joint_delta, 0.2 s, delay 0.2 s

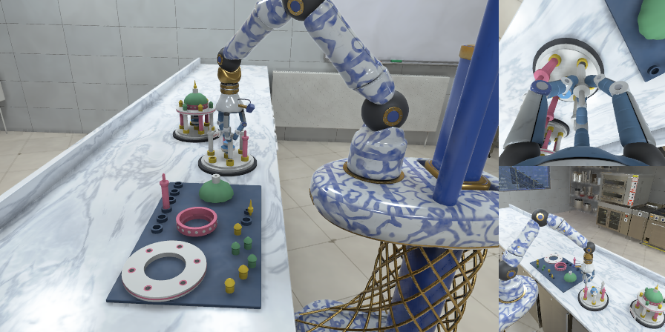R joints -3 37 -43 101 29 54 -71, 470 -223 129, -1 -1 -100, 94 34 -1, 13, tips 0 -15 146, 12 7 147, -13 7 147. Torso joints 581. Base. Camera 389 849 509, 1 -91 -41, -100 -2 2

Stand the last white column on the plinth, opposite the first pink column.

R500503502503502494499487t500504498i495497498m506497497 B500500500
